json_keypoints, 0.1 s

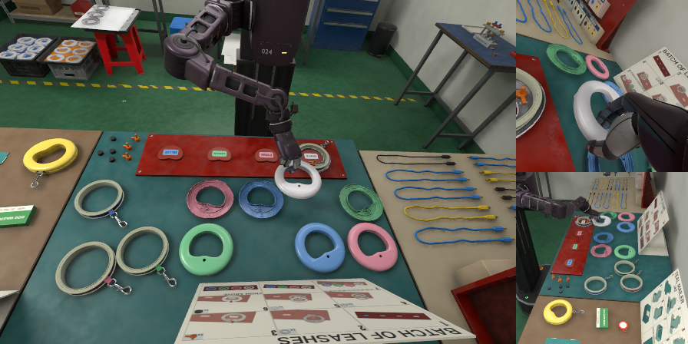R 508 24 89, 3 -1 -100, 86 50 2, 23, tips 13 19 105, 20 54 105, 6 54 105, -8 34 48, -18 33 44. Base. Camera 992 -151 648, -63 11 -77, 6 99 10
{"arm": {"points": [504.5, 24.8, 209.0, 489.3, 13.3, 88.6, 526.2, 34.7, 89.5], "thumb": [13.1, 19.2, 104.6], "index": [19.7, 54.3, 105.3], "middle": [5.6, 54.4, 105.5], "ring": [-8.0, 34.5, 48.1], "little": [-17.6, 33.0, 43.9]}, "base": [0.0, 0.0, 0.000]}

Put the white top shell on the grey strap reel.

{"arm": {"points": [454.3, 55.1, 208.6, 445.6, 46.1, 88.5, 469.0, 60.8, 88.8], "thumb": [13.7, 31.0, 102.3], "index": [19.2, 49.4, 104.1], "middle": [4.7, 48.7, 103.5], "ring": [-8.1, 34.6, 47.8], "little": [-17.3, 33.1, 43.9]}, "base": [0.0, -0.1, 0.000]}
